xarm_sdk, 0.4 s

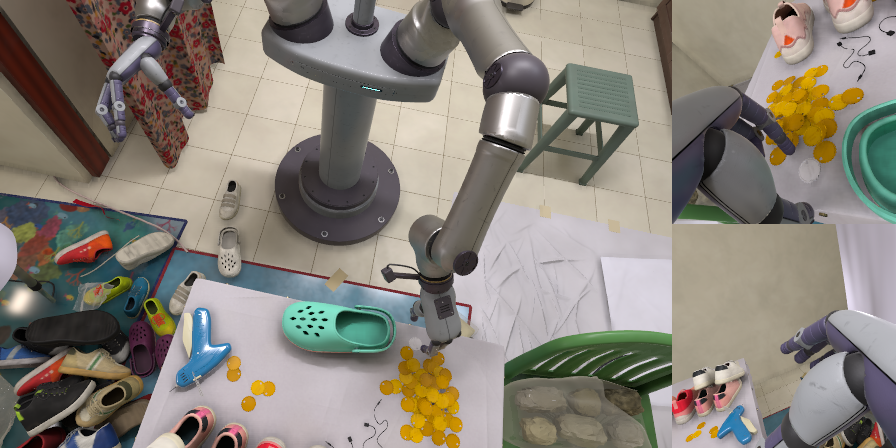R 531 -246 955, 57 60 -56, 81 -54 24, 106, tips 16 -12 136, 28 115 137, 6 116 138, -18 116 134. L 673 360 689, 7 2 -100, -79 -61 -6, 29, tips 17 -11 137, 25 -78 138, 6 -36 99, -11 -31 88. Camera 904 178 1571, -42 -8 -90, -31 95 7
right.set_servo_cartesian([530.7, -245.6, 955.4, 156.5, -52.4, 75.3])
right.set_gripper_position(850)
right.move_thumb(16.4, -12.1, 135.7)
right.move_index(28.4, 114.7, 137.3)
right.move_middle(5.5, 115.8, 137.9)
right.move_ring(-17.6, 115.8, 133.9)
left.set_servo_cartesian([673.5, 359.8, 689.5, -176.4, -1.7, -52.1])
left.set_gripper_position(234)
left.move_thumb(16.8, -11.5, 136.8)
left.move_index(24.9, -78.0, 138.3)
left.move_middle(5.5, -36.2, 98.7)
left.move_ring(-10.9, -30.6, 88.2)

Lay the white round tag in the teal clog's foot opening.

right.set_servo_cartesian([530.8, -245.6, 955.4, 156.5, -52.4, 75.3])
left.set_servo_cartesian([690.3, 365.0, 687.2, -181.3, -1.4, -46.1])
left.set_gripper_position(83)
left.move_thumb(16.8, -28.4, 136.8)
left.move_index(24.7, -72.1, 138.3)
left.move_middle(5.5, -36.4, 98.7)
left.move_ring(-11.0, -31.0, 87.8)
